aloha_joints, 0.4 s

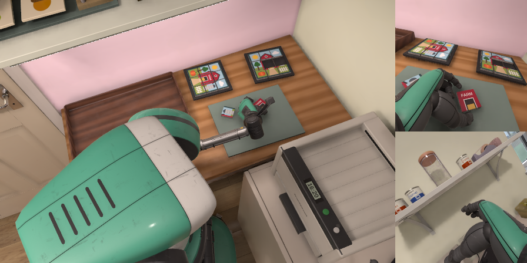R joints 13 9 3 134 26 -52 66, 518 -148 378, 60 78 -15, 79 -56 26, 96, tips 15 -12 123, 21 106 124, 4 106 125, -13 107 122, -28 104 102. L joints -12 13 16 113 -38 -86 132, 349 531 26, 54 45 -71, 64 -77 0, 40, tips 15 -9 124, 15 -84 125, 7 -44 74, -10 -40 66, -21 -39 59. Torso joints 325. Base. Camera 152 -181 1096, -4 50 -87, 100 -4 -7
[-0.202, 0.221, 0.281, 1.969, -0.655, -1.503, 2.308, 0.41, 0.015, -0.009, 0.124, 0.015, -0.084, 0.125, 0.007, -0.044, 0.074, -0.010, -0.040, 0.066, -0.021, -0.039, 0.059, 0.223, 0.154, 0.046, 2.341, 0.460, -0.910, 1.146, 1.00, 0.015, -0.012, 0.123, 0.021, 0.106, 0.124, 0.004, 0.106, 0.125, -0.013, 0.107, 0.122, -0.028, 0.104, 0.102, 0.325, 0.000, 0.000, 0.000]

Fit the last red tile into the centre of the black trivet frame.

[-0.203, 0.218, 0.280, 1.961, -0.657, -1.496, 2.314, 0.30, 0.015, -0.015, 0.124, 0.015, -0.075, 0.125, 0.007, -0.044, 0.074, -0.010, -0.041, 0.065, -0.021, -0.039, 0.059, 0.223, 0.154, 0.046, 2.341, 0.460, -0.910, 1.146, 1.00, 0.015, -0.012, 0.123, 0.021, 0.106, 0.124, 0.004, 0.106, 0.125, -0.013, 0.107, 0.122, -0.028, 0.104, 0.102, 0.325, 0.000, 0.000, 0.000]
